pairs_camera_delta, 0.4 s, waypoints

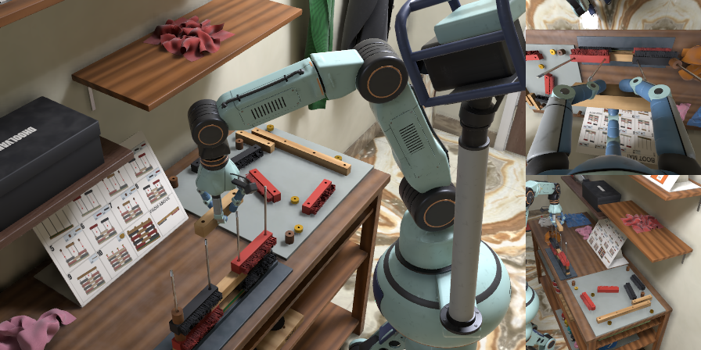R -88 80 1444, 8 72 69, -90 35 -26, 29, tips 0 -21 145, 18 8 145, -23 14 146. Base. Camera 1289, -1 -79 -61

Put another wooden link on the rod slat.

position x=+2 y=+18 z=+15 rotation rx=+0.0 ry=-0.5 rz=+2.3 grip=-15 thumb thumb_x=+0 thumb_y=+3 thumb_z=-1 index index_x=-5 index_y=+1 index_z=-1 middle middle_x=+8 middle_y=-7 middle_z=-3
